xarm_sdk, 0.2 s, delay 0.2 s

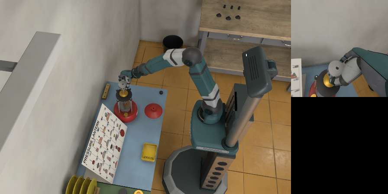R 608 -157 341, 23 25 -94, 73 -69 0, 34, tips 15 12 124, 15 78 125, 7 45 63. Base. Camera 280 920 1763, 10 -57 -81, -99 -16 0
arm.set_servo_cartesian([607.9, -156.6, 341.0, 179.9, -19.9, 46.8])
arm.set_gripper_position(305)
arm.move_thumb(15.3, 12.2, 124.4)
arm.move_index(15.5, 78.4, 125.4)
arm.move_middle(6.6, 45.0, 62.7)
base.move(0.0, 0.0, 0.0)

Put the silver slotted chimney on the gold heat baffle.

arm.set_servo_cartesian([608.9, -155.3, 328.5, 179.8, -19.9, 46.7])
arm.set_gripper_position(172)
arm.move_thumb(17.3, 23.3, 123.4)
arm.move_index(16.2, 67.9, 124.3)
arm.move_middle(6.6, 45.0, 62.6)
base.move(-0.2, 0.0, 0.0)
